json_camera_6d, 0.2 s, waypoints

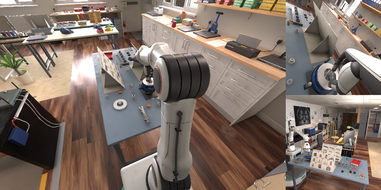R 58 -127 880, 1 71 70, 48 -62 62, 0, tips 24 53 155, 26 80 157, 9 64 89, -14 61 80, -31 59 73. Base. Head -22 45. Camera 689, 0 -71 -71
{"arm": {"position": [0.058, -0.127, 0.880], "rotation": [-0.879, -0.326, 0.348, 0.477, -0.620, 0.623], "gripper": 0.000, "thumb": [0.024, 0.053, 0.155], "index": [0.026, 0.080, 0.157], "middle": [0.009, 0.064, 0.089], "ring": [-0.014, 0.061, 0.080], "little": [-0.031, 0.059, 0.073]}, "base": [0.000, 0.000, 0.000], "head": [-0.384, 0.782]}

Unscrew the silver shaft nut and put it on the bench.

{"arm": {"position": [0.057, -0.128, 0.882], "rotation": [-0.961, -0.190, 0.200, 0.276, -0.681, 0.678], "gripper": 0.000, "thumb": [0.026, 0.061, 0.151], "index": [0.028, 0.071, 0.153], "middle": [0.009, 0.064, 0.089], "ring": [-0.015, 0.061, 0.079], "little": [-0.031, 0.059, 0.073]}, "base": [0.000, 0.000, 0.000], "head": [-0.384, 0.782]}
